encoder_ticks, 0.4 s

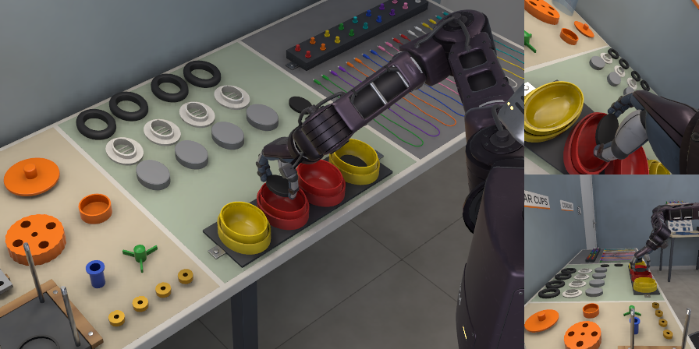R joints 77 91 -99 127 37 -72 95, 382 -400 70, 0 0 -100, 72 -70 1, 54, tips 12 6 104, 20 71 105, 5 74 105, -9 35 51, -18 34 46. Torso joints 629. Base. Camera 311 668 1061, 7 -74 -67, -100 -8 -1
2926,3083,926,3498,2474,1226,3127,54,12,6,104,20,71,105,5,74,105,-9,35,51,-18,34,46,629,0,0,2048

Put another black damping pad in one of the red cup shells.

2909,3066,913,3507,2450,1204,3188,39,13,11,104,20,70,105,5,70,105,-9,35,50,-18,34,46,629,0,0,2048
